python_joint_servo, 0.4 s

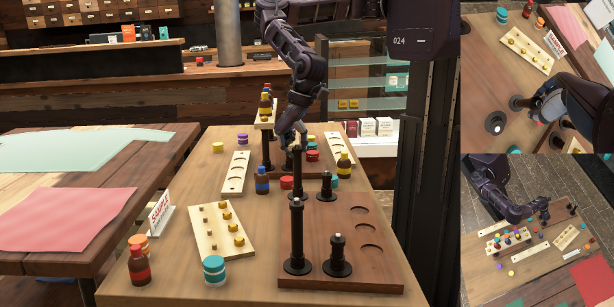R joints 91 25 -120 105 64 -69 117, 464 -57 151, -28 14 -95, 84 -45 -31, 13, tips 9 21 104, 14 55 105, 5 38 53, -8 36 47, -18 35 43. Torso joints 774. Base. Camera 1058 610 477, -48 -81 -34, -84 54 -7
arm.servo_j([1.595, 0.434, -2.089, 1.825, 1.124, -1.210, 2.044])
arm.gripper.move(0.013)
arm.move_thumb(0.009, 0.021, 0.104)
arm.move_index(0.014, 0.055, 0.105)
arm.move_middle(0.005, 0.038, 0.053)
arm.move_ring(-0.008, 0.036, 0.047)
arm.move_little(-0.018, 0.035, 0.043)
torso.move(0.774)
base.move(0.000, 0.000, 0.000)

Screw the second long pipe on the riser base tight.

arm.servo_j([1.598, 0.432, -2.084, 1.821, 1.137, -1.214, 2.040])
arm.gripper.move(0.033)
arm.move_thumb(0.012, 0.009, 0.104)
arm.move_index(0.013, 0.071, 0.105)
arm.move_middle(0.005, 0.036, 0.059)
arm.move_ring(-0.008, 0.034, 0.052)
arm.move_little(-0.018, 0.033, 0.046)
